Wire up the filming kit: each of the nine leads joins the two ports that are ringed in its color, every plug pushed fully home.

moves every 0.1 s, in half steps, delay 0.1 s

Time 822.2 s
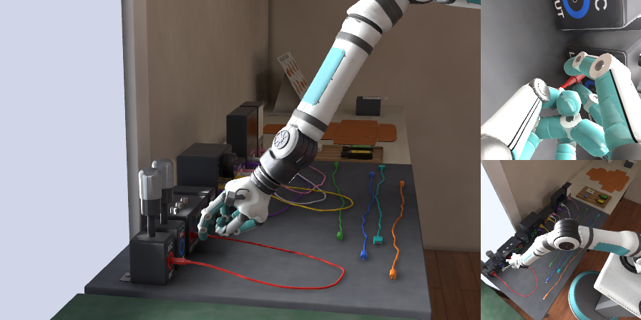C512 R489613615437576512494480598024t500517620i521490647m511520648r516487599l523508577e587484629

Ri500502500
Ri491505500m495491500
Ri489505498m493489497
Ri488505497m492488496
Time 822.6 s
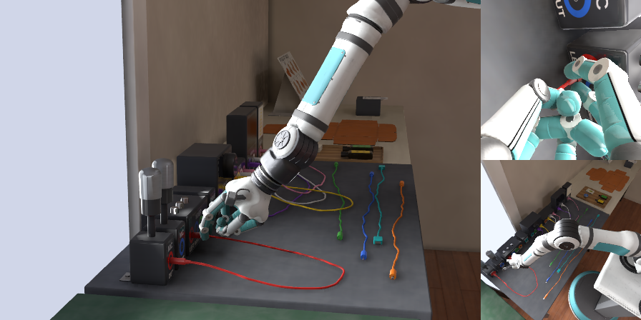C512 R489613615437577512494480598020t500517621i516495647m509513648r516487599l523508577e587484630

Ri485505494m491486492
Ri485506493m492485491
Ri486507493m494486492
Ri489507494m497488494
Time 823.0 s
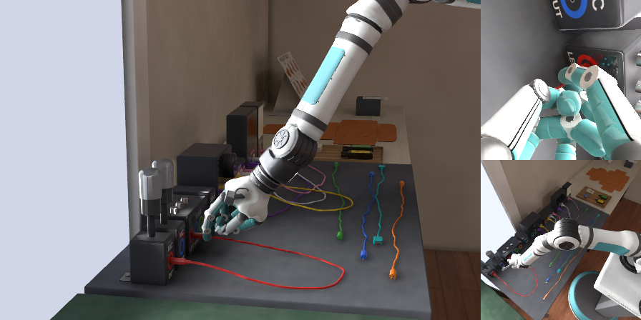C512 R488613616436576512494480598016t500517621i510494647m503510646r516487599l523508577e587484630

hold
Ri490508494
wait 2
Ri510497501m506508501
hold
Ri510496500m506508500
Ri510497499m506508499
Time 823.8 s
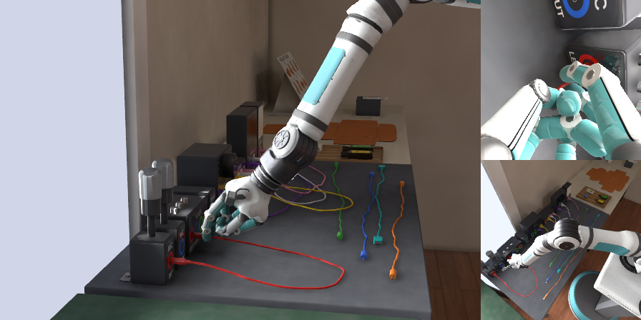C512 R489613615437576512494480598020t500517620i515493648m507514646r516487599l523508577e587484629

R502496502i508498499m507507499
Ri505500500m506504501
Ri502501500
Rm501500501
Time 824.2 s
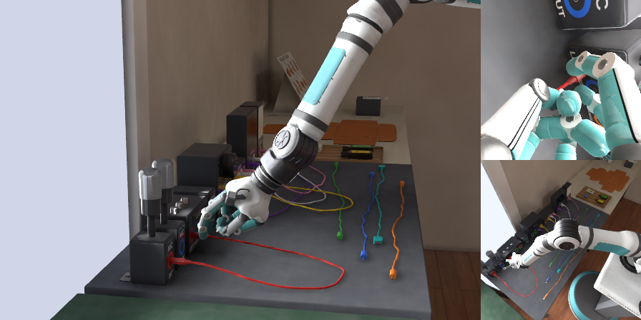C512 R489613615437577512494480598027t500517620i525491647m515522646r516487598l523508576e587484629

Rm500499500
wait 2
R514482501
R525466505500500502500
R530462517501500506500
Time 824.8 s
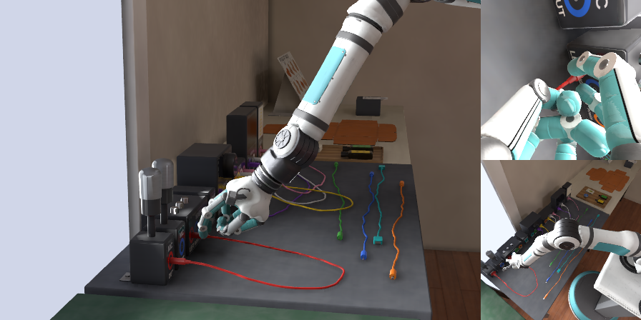C512 R490612615437577512494480598027t500517621i525491647m515522647r517487598l523508576e588482629

R527472525502500510500
R518484519
hold
hold
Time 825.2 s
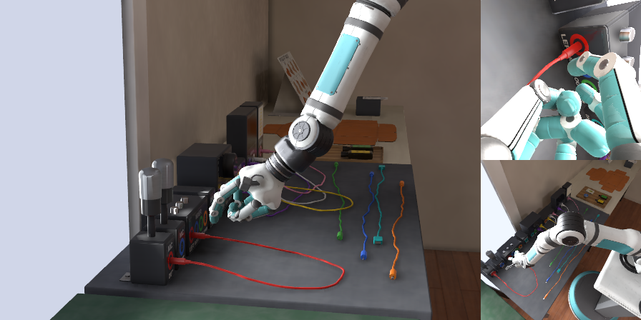C512 R495606619433573512495479598027t500518620i525491647m515522647r517487598l523508576e590475630

R502498502
Rt500504495r495498510
Rt500479521r492501514
Rt500480514r492502514
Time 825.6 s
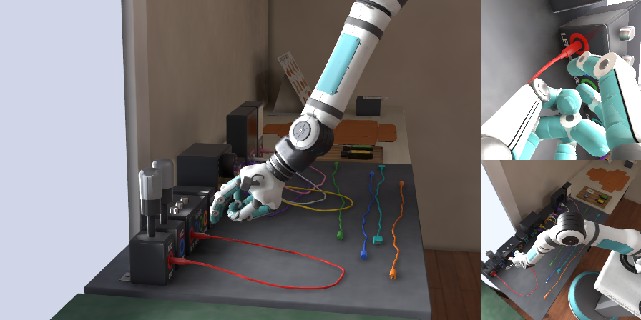C512 R495606619433573513495479598024t500513627i525491647m515522647r516486605l523507580e590475630

Rt500483509r492503514
Rt500483505r497502509
Rt500484504r499502507
Rr499502507
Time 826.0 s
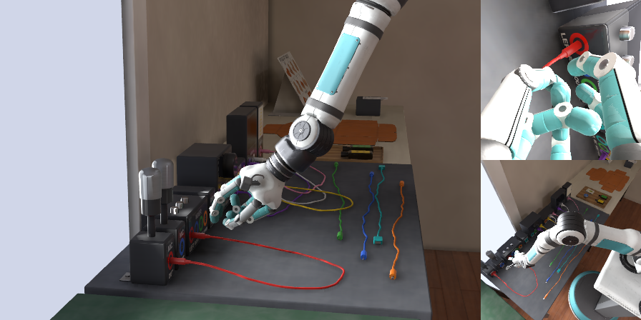C512 R495606619433573513495479598018t500488639i525491647m515522647r507490621l520507592e590475630

Rt500495500r499502507
Rr498502507
Rt500498502r498502506
Rt500492507
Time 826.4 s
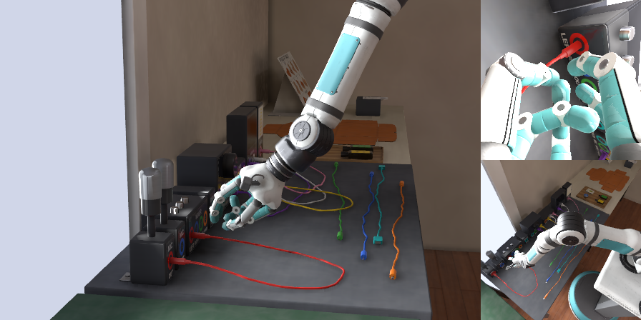C512 R495606619433573513495479598020t500482640i525491647m515522647r506492629l520507593e590475630

hold
hold
R509498515500504502500
R516498532498508502500
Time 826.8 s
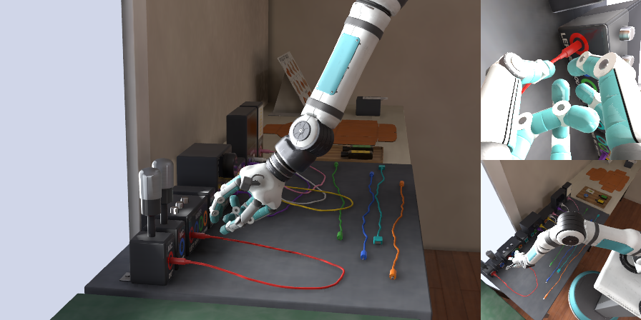C512 R495606620433573514496478598024t500475647i525491647m515522647r505493631l520507593e590474631

R524496554498512500500
R532494573500516500500
R539496588500518500500
R544496595500520500500
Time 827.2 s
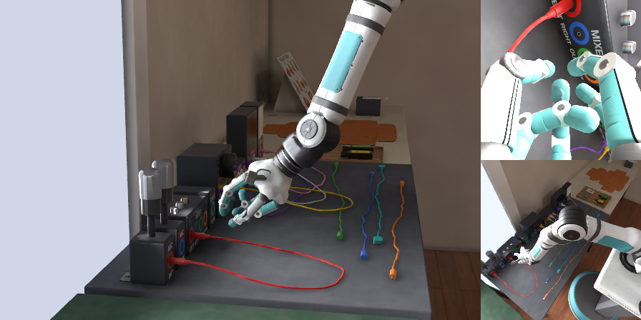C512 R502606634435573520507479598024t500475647i525491647m515522647r505493631l520507593e589470636

R546496601500524500500
R546496601500524500500
R546496601502522500500
R546496601502522500500
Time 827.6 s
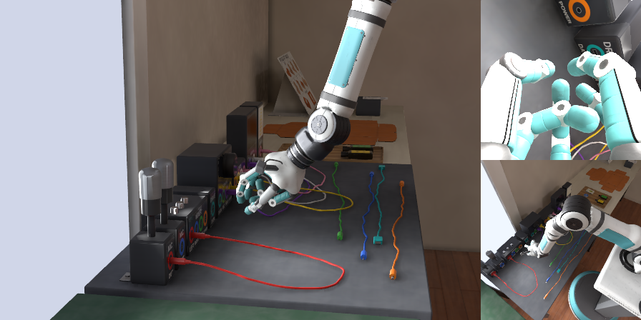C512 R510605654438573529521479596024t500475647i525491647m515522647r505493631l520507593e589467642

R546496601500524500500
R546498601500524500500
R543498600500522500500
R543498600502522502500
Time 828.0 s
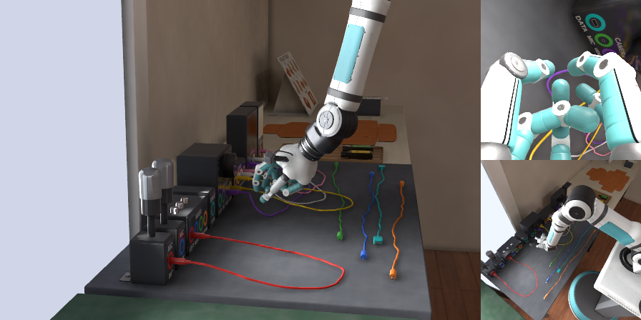C512 R521605679445573540539479590024t500475647i525491647m515522647r505493631l520507593e589463655

R544496602502522502500
R544498602500522500500
R544498602500524500500
R544498602500524500500
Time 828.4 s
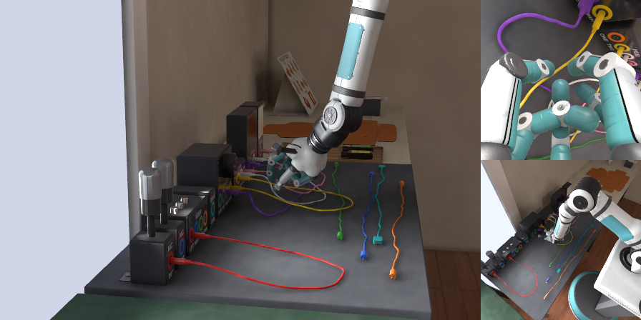C512 R530605701452573549553479582024t500475647i525491647m515522647r505493631l520507593e590462667

R543498600502522500500
R543498600502522500500
R544500602500522500500
R544500602500524500500
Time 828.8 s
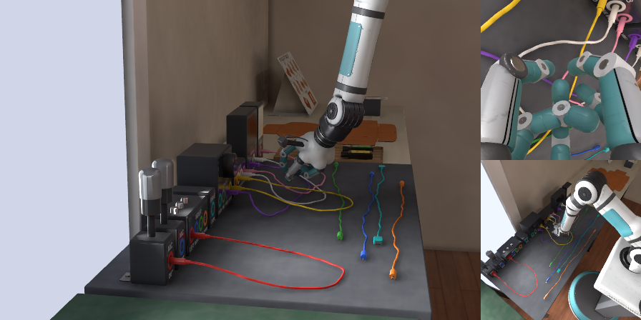C512 R538605720460573556565479573024t500475647i525491647m515522647r505493631l520507593e592462676

R544500602500524500500
R543500600502522500500
R542500602502522500500
R541502600500522500500
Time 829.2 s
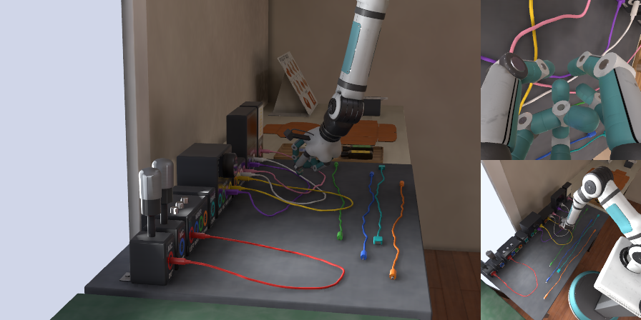C512 R547605742470572562576479561024t500475647i525491647m515522647r505493631l520507593e595463689

R541502600500522500500
R542500602502522500500
R542500602502522502500
R543502600500522502500
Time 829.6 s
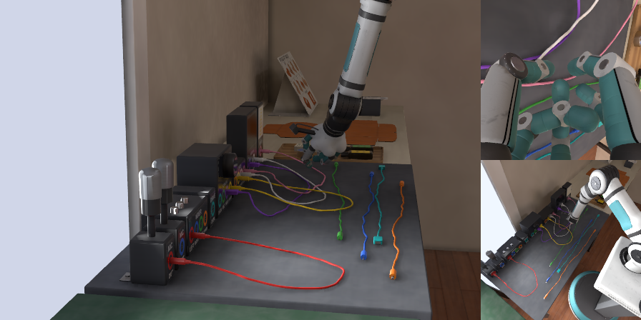C512 R556606765481572566585479548024t500475647i525491647m515522647r505493631l520507593e600466701

R541502600500522500500
R541500600500522500500
R541500600502522500500
R541500598502522500500
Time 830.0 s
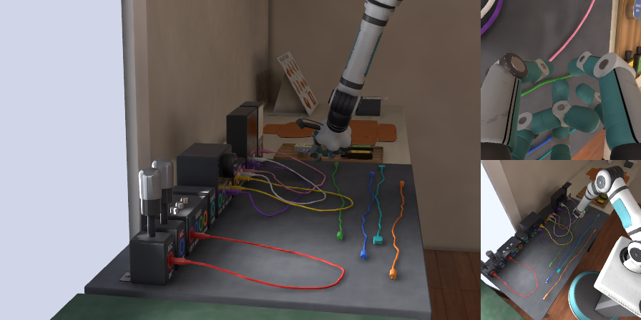C512 R565607787492572569592479533024t500475647i525491647m515522647r505493631l520507593e605470712

R537502589500520500500
R533500577500518500500
R525498558502512500500
R517498537502508500500
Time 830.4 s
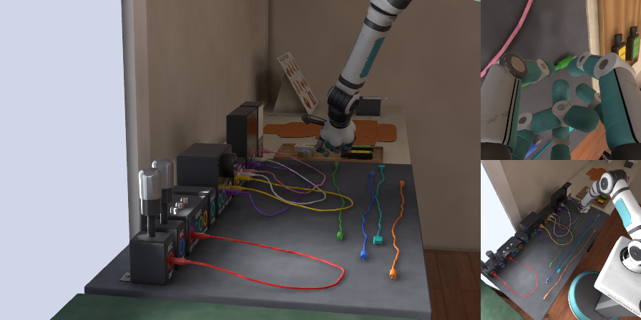C512 R574608807502572569596479519024t500475647i525491647m515522647r505493631l520507593e611478722

R507498517
hold
hold
hold
hold
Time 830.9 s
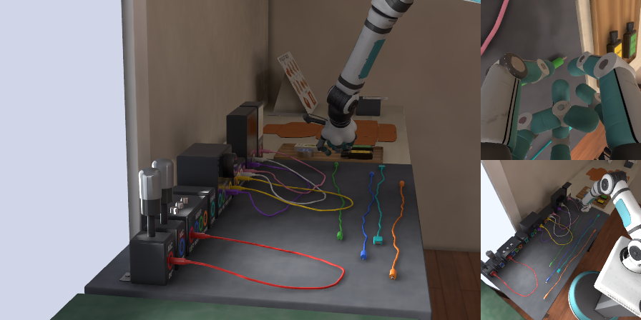C512 R574608809504572569596478517024t500475647i525491647m515522647r505493631l520507593e611479723

hold
R501496494
hold
hold
hold
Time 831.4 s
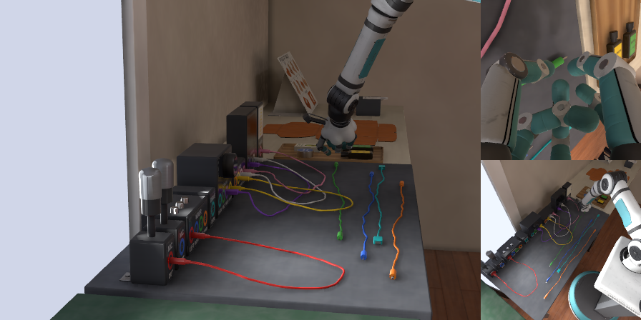C512 R574607809504572569596478517024t500475647i525491647m515522647r505493631l520507593e611478722

Rt500517499r505493489
Rt500527489r507490485
Rt500534476r507491485
Rt500533467r504494488
Rt500527469r501495489
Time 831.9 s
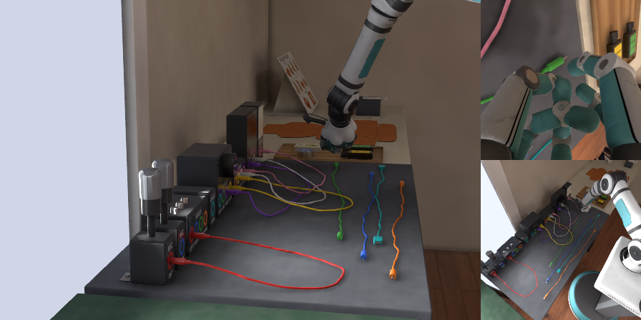C512 R574607809504572569596478517014t500498639i525491647m515522647r512488620l521506592e611478722

Rt500523472r499494489
Rt500522468r498493488
Rt500519471r499493488
Rt500518474r499493487
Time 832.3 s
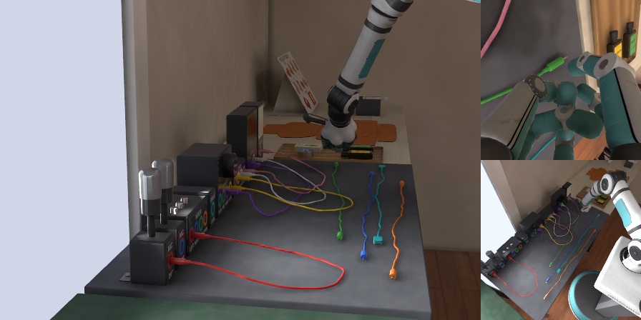C512 R574607809504572569596478517020t500510629i525491647m515522647r514490611l521508586e611478722

Rt500518474r498493487
Rr498493487
Rt500518473r499493486
R502500500t500517472r499492485
R503512507500504500500t500517471
R503528518500508500500r498492485
R504538524502508500500t500517475
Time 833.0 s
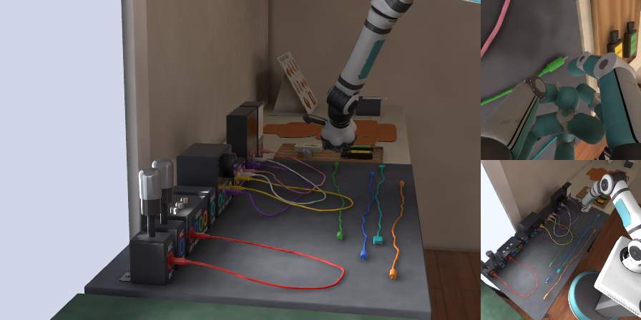C512 R575609810505572569596478516020t500511628i525491647m515522647r514490608l521508584e611480723

R504542524502506502500t500517475r498493485
R503538516500504502500
R501532508500504500500
R500528502t500516473
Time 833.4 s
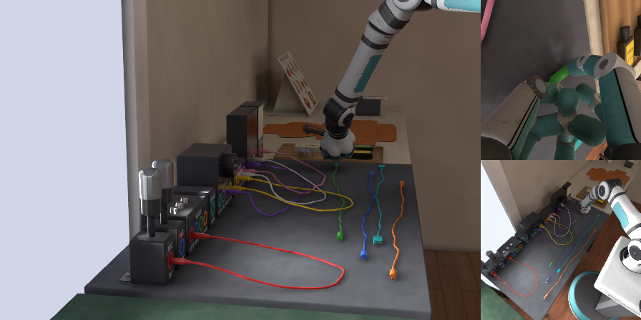C512 R575619815508572569597479511021t500512628i525491647m515522647r514491607l521508583e610493725

R502524498
R502512498t500516473
Rt500516475
Rt500516476
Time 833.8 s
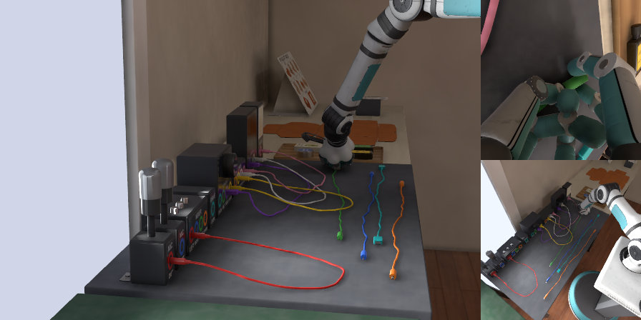C512 R575623815509572569597478510021t500512626i525491647m515522647r514490605l522508582e610496726

hold
Rt500516475i490504500m494491500
Rt500516474
Rm495493500
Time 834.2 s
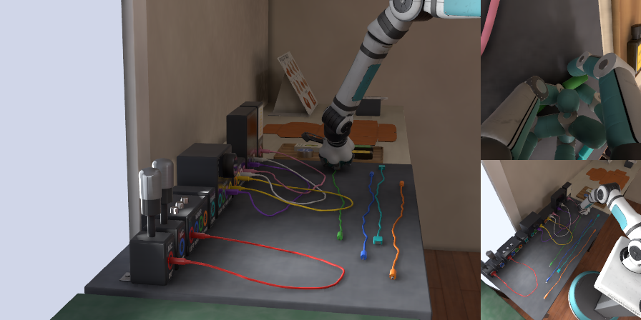C512 R575623815509572569597478510020t500513627i524492647m514520647r514491605l522508582e610496726

Ri490504498m494492498
Rt500515476i486505495m492488496
Ri483507493m491485494
Ri482508490m491482491
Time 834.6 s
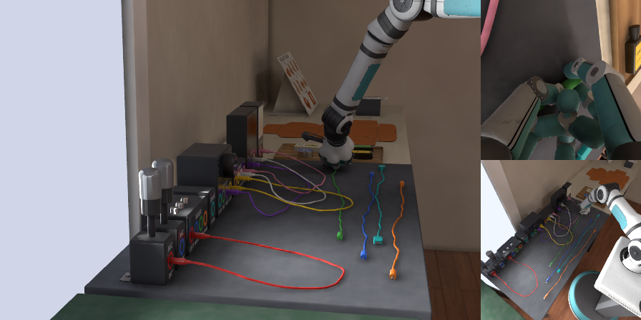C512 R575622815509571570597478510017t500513626i517494649m510517649r514491605l522508582e610496726

Rt500515475i484508490m492482489
Rt500515474i487508491m496483491
Ri490509492m499484492
Ri493510493m502484492
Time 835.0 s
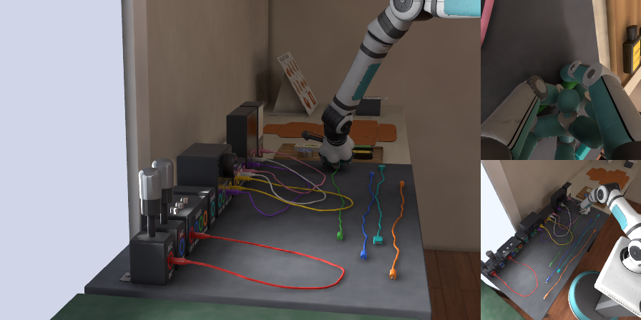C512 R575622816509571570597478510015t500513626i514493647m508515648r514491605l522508582e610496726

Rt500515476i494511493m504484493
Ri493513492m505484492
Ri491514492m503482491
Rt500515475i488515492m501481490
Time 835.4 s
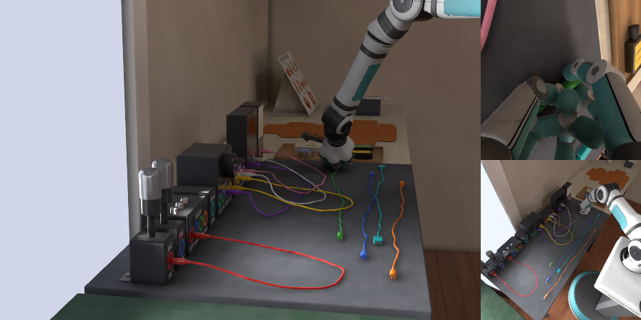C512 R575622815509571570597478510017t500513626i518494647m512515647r514490605l522508582e610496726

hold
R504500497
R502498498
R502494498
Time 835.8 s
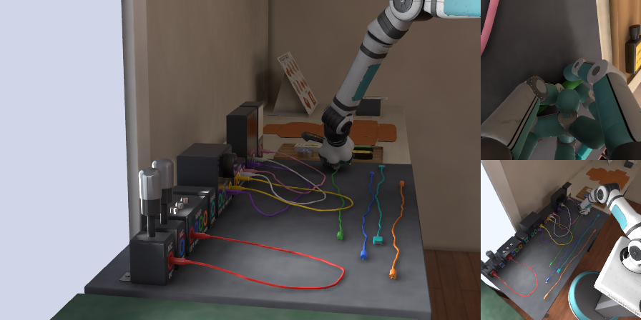C512 R575622815509571570597478510017t500513626i518494647m512515647r514490605l522508581e610496726

R502490498
R502484498
R502480498
R504486497
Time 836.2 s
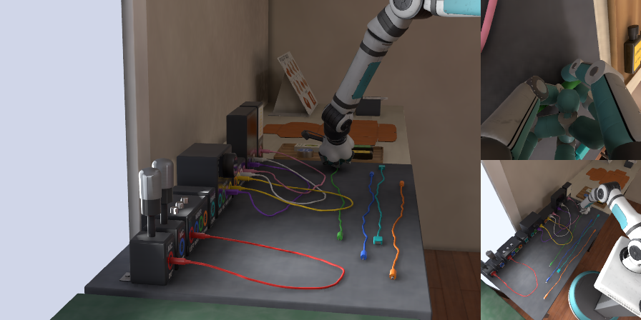C512 R575620815509572569597478510016t500513626i516493647m511515646r514490605l522508581e610493725

hold
hold
hold
hold
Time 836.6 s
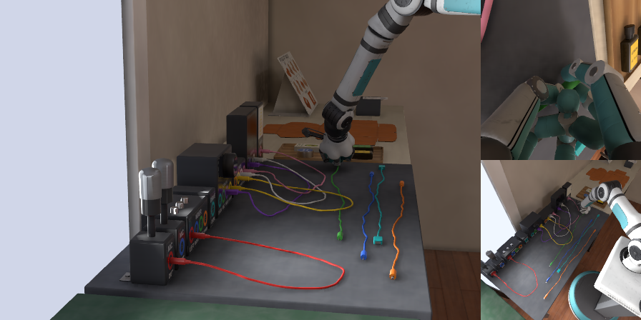C512 R575619815509572569597478510016t500513626i515493646m511515646r514490604l522508581e610493725

hold
R500498498500498500500
R500496500500494500500
R498494502500488500500
R496490503500478502500
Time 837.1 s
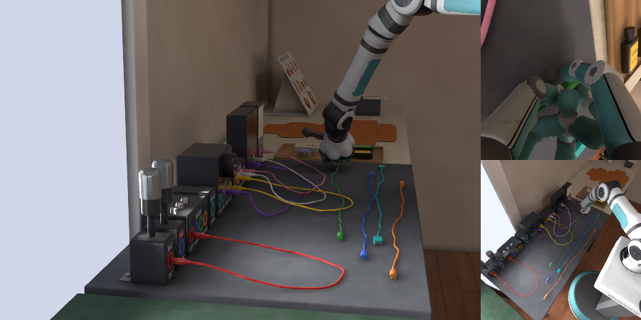C512 R575619815508572569597478512016t500513626i515493646m511514646r515490604l522508581e611492726

R497490505500470502500
R497488507500466500500
R493486507500464500500
R493488507500464500500
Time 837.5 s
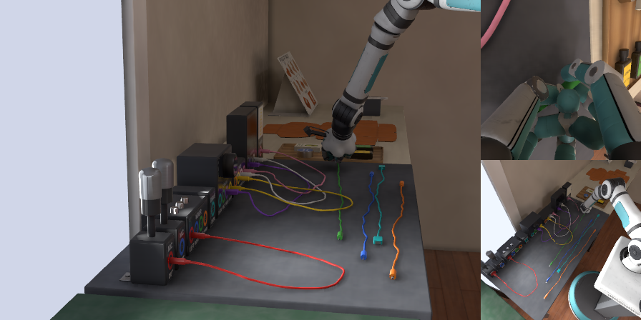C512 R573617817493572570592478531017t500513626i515493646m511514646r515490604l522508581e614488728

R494488509500464500500
R495488507500466500500
R495488505500468502500
R494490503500468500500
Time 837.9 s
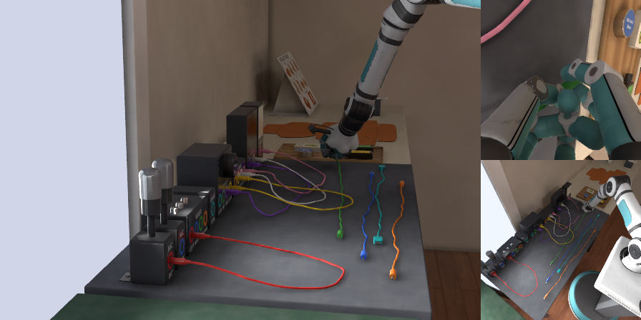C512 R571615819474572565580478557017t500513625i515493646m511514646r515490604l522508581e620485732

R492490501500470500500
R494490501500472500500
R494490501500472500500
R494490499500472500500
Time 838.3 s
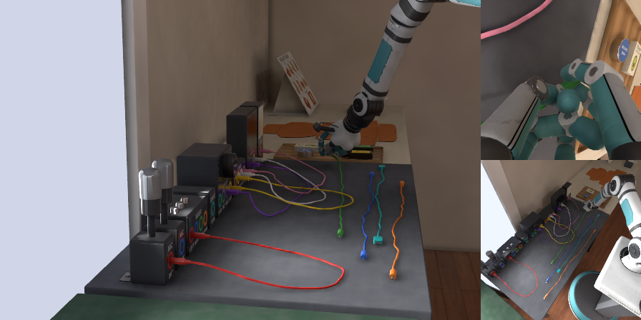C512 R569614819462572558567478571017t500513626i515493646m511514646r515490604l522508581e623485733

R491490498500472500500
R491490498500470500500
R493490495500468500500
R491490494500466500500
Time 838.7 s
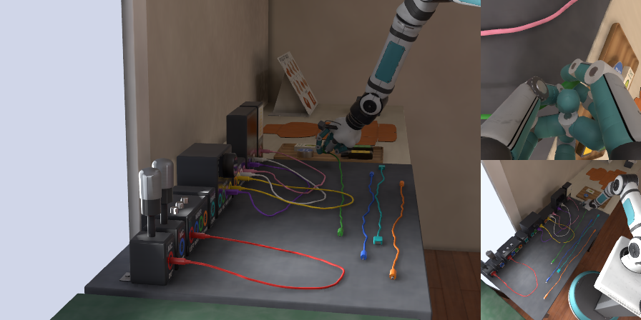C512 R567612819451572549551478583017t500513625i515493646m511514646r515490604l522508581e627485735

R488488492500464500500
R490490490498462500500
R488490488498462500500
R488490488500462500500
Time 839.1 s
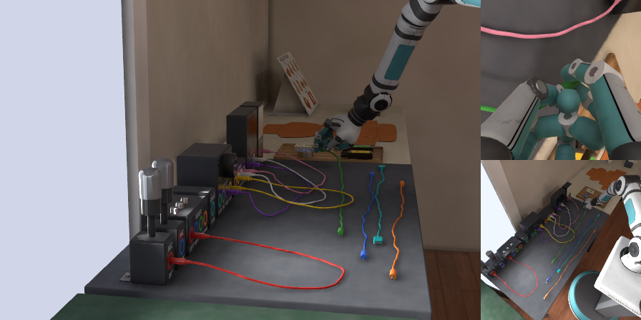C512 R564610818440572534528479594017t500513626i515493646m511514646r515490604l522508581e630486738

R487490486500460500500
R487490484500460500500
R486490480500462500500
R486488478500462500500
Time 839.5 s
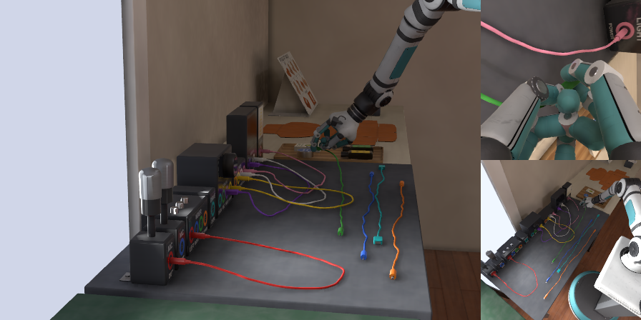C512 R561609815433572515500479598017t500513625i515493646m511514646r515490604l522508581e633491739

R485490474500462500500
R484492470500462500500
R483492465500462500500
R484490458500462500500
